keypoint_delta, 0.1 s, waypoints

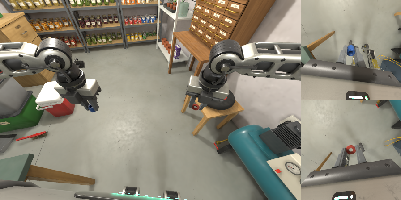R 177 343 257, 2 100 8, 95 0 -33, 28. L -224 343 249, 0 100 0, 100 0 -8, 22. Base. Camera 514, 0 77 64, 100 0 0

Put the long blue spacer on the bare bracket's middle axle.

R499500500528501489475501508 L499500500479500501522500497 B459498540
